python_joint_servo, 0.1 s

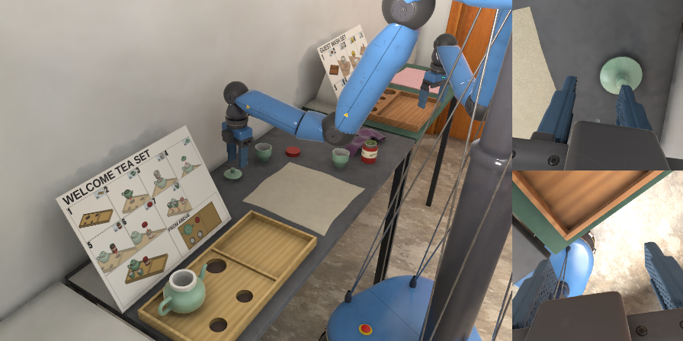R joints 24 0 114 0 -112 -24, 401 -361 121, 4 -2 -100, 0 -100 2, 94. L joints 32 14 89 -1 -104 68, 455 452 83, -1 0 -100, 98 17 -1, 44. Torso joints 746. Base. Camera -683 1070 863, 72 -44 -54, -51 -86 1
right.servo_j([0.424, 0.002, 1.994, -0.002, -1.952, -0.425])
right.gripper.move(0.094)
left.servo_j([0.557, 0.253, 1.554, -0.009, -1.812, 1.186])
left.gripper.move(0.044)
torso.move(0.746)
base.move(0.000, 0.000, 0.000)

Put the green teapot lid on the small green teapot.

right.servo_j([0.424, 0.002, 1.995, -0.001, -1.952, -0.425])
left.servo_j([0.514, 0.297, 1.473, -0.004, -1.769, 1.231])
